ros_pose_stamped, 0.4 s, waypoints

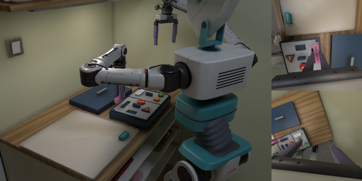R 540 -120 1146, 0 0 -100, 0 -100 0, 128. L 420 263 913, 0 1 -100, 84 55 0, 21. Base. Camera -666 833 1523, 77 -48 -42, -52 -85 2
right_pose: {position: {x: 0.5397, y: -0.1196, z: 1.1464}, orientation: {x: -1.000, y: 0.000, z: 0.000, w: 0.000}}
right_gripper: {position: 0.1280}
left_pose: {position: {x: 0.4199, y: 0.2627, z: 0.9126}, orientation: {x: -0.476, y: -0.879, z: -0.002, w: 0.002}}
left_gripper: {position: 0.0212}
base: {forward: 0.0000, left: 0.0000, turn_left: 0.000}

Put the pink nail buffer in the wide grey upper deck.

right_pose: {position: {x: 0.5396, y: -0.1192, z: 1.1466}, orientation: {x: -1.000, y: 0.000, z: 0.000, w: 0.000}}
left_pose: {position: {x: 0.4223, y: 0.2234, z: 0.8900}, orientation: {x: -0.491, y: -0.871, z: -0.001, w: 0.000}}
left_gripper: {position: 0.0154}
